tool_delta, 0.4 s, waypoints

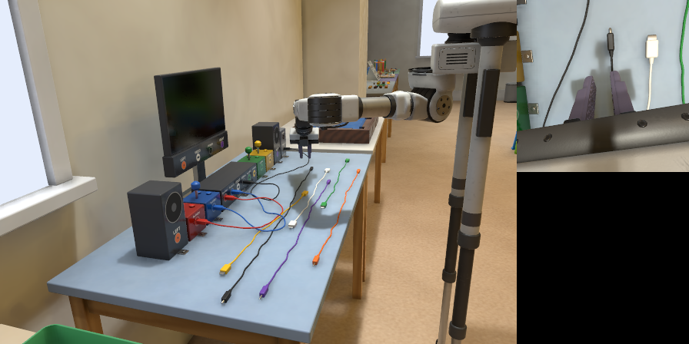R 167 416 1569, 7 91 41, 99 1 -17, 21. Base. Camera 500, -2 29 96, 100 6 0

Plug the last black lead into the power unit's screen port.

R524518542492501516500 B500500500
